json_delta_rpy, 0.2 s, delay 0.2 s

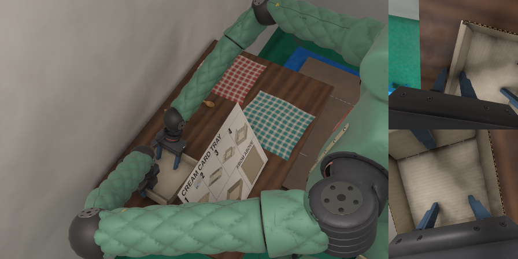R 702 -44 17, 3 31 -95, 100 -9 0, 70. L 698 106 30, 0 3 -100, -8 -100 -3, 30. Base. Camera 136 738 1534, 29 -51 -81, -87 -49 -1

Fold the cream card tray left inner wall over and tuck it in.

{"left": {"position": {"x": 0.2, "y": -0.2, "z": -1.3}, "rotation": {"roll": 1.4, "pitch": -0.1, "yaw": 0.0}}}
